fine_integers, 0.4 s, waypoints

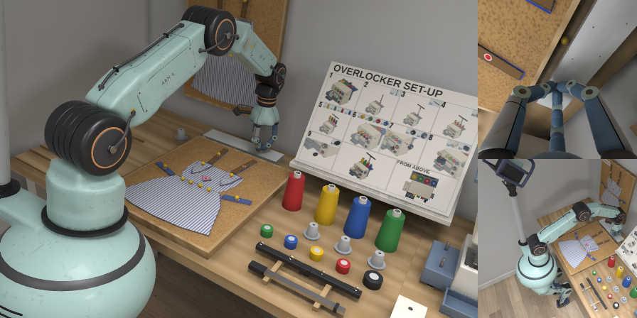R 615 -64 24, -1 0 -100, 100 -3 -1, 3, tips 0 -11 146, 8 4 146, -8 5 146. Base. Camera -525 -574 668, 78 40 -49, 50 -86 9
61468,-6450,2438,-22491,-21870,131,318,0,-1074,14609,788,399,14570,-799,457,14604,0,0,0

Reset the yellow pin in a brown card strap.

61427,-6431,2276,-22463,-21856,-1,1565,0,-1604,14633,1424,789,14606,-1357,758,14641,-57,-36,0
